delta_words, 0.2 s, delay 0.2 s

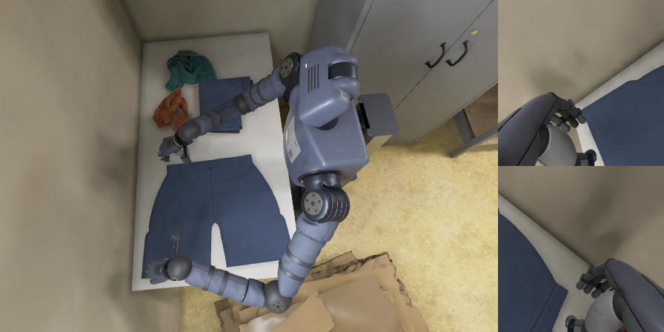R -335 1092 423, 0 100 0, -99 0 -11, 43, tips 16 19 124, 21 76 125, 4 78 125, -12 77 122, -28 79 109. L -332 1092 -6, 1 100 0, 99 -1 11, 42, tips 15 -20 124, 21 -76 125, 4 -78 125, -12 -77 122, -28 -79 109. Base. Camera 2025, -2 94 33, 100 2 0

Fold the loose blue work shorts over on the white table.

R left 22 down 37 near 5 tipaway 0 close 1t499498500i500499501m500497500r500499500l500499500 L left 54 down 36 near 3 tipaway 0 open 1t500502500i500500500m500503500l500501500 B500500500
